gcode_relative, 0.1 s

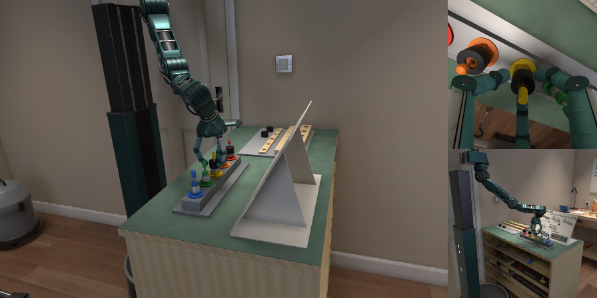R 450 -286 953, 0 0 -100, 2 -100 0, 40, tips 0 -28 152, 24 14 152, -25 14 153. Base. Camera 905 -1141 1332, -41 85 -33, 91 42 -7

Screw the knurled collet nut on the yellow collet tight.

G91 G1 X-1.2 Y-0.4 Z-1.0 A0.0 B0.0 C0.0 S30.9
M100 (index) -1.2 -0.1 -0.1
